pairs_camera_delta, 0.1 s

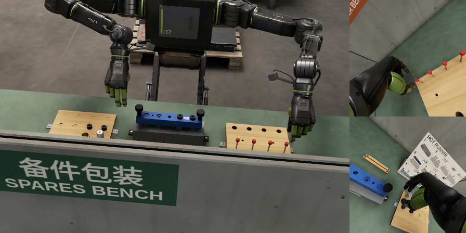R -181 -61 1384, -3 74 67, -8 67 -74, 27, tips 15 26 125, 24 67 125, 6 68 125, -10 41 66, -21 39 59. L 391 59 1321, -4 74 67, 8 -67 74, 20, tips 15 -22 125, 15 -72 125, 6 -43 75, -10 -40 66, -22 -39 60. Base. Camera 1869, 4 -73 -68

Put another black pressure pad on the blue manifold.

R: position x=-54 y=-5 z=+2 rotation rx=+0.4 ry=-0.3 rz=+0.3 grip=+1 thumb thumb_x=+0 thumb_y=+0 thumb_z=+0 index index_x=+0 index_y=+0 index_z=+0 ring ring_x=+0 ring_y=+0 ring_z=+0 little little_x=-1 little_y=+0 little_z=+0 | L: position x=+0 y=+0 z=+0 rotation rx=+0.0 ry=+0.1 rz=-0.1 grip=+1 thumb thumb_x=+0 thumb_y=+0 thumb_z=+0 index index_x=-1 index_y=-1 index_z=+0 middle middle_x=+0 middle_y=+0 middle_z=+0 ring ring_x=+0 ring_y=+0 ring_z=-1 little little_x=+1 little_y=+0 little_z=+0
